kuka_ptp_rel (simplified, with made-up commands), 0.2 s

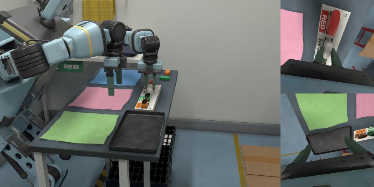R joints 148 48 -97 103 -72 97 -125, 505 -250 188, 0 0 -100, 0 100 0, 110. L joints 120 21 -83 81 86 -96 -30, 583 98 57, 0 0 -100, 100 1 0, 25. Torso joints 299. Base. Camera 811 -1400 642, -17 91 -38, 98 18 -2

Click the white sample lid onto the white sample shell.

R: PTP_REL {A1 -0.05, A2 -0.07, A3 -0.02, A4 -0.15, A5 -0.02, A6 -0.01, A7 -0.08}
L: PTP_REL {A1 -0.44, A2 0.06, A3 -0.18, A4 0.13, A5 -0.52, A6 0.50, A7 0.03}
L: GRIP(18.7)
